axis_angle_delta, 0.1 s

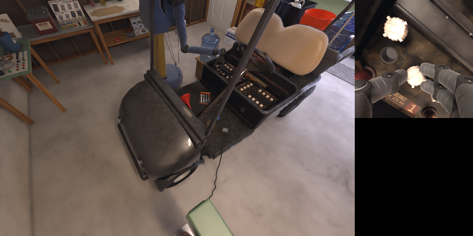R 458 -717 533, 0 0 -100, 58 -81 0, 20, tips 0 -22 176, 15 19 177, -15 22 178. Base. Camera -934 -1977 1822, 29 51 -81, 87 -50 0

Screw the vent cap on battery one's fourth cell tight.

position: 0.1 0.1 -0.1; rotation: 0.00 -0.01 -1.00 17.7; gripper: 0.4; thumb: 0.0 2.3 -1.0; index: 0.0 -1.3 -0.5; middle: 0.0 -2.2 -0.8
base: 0.0 0.0 0.0
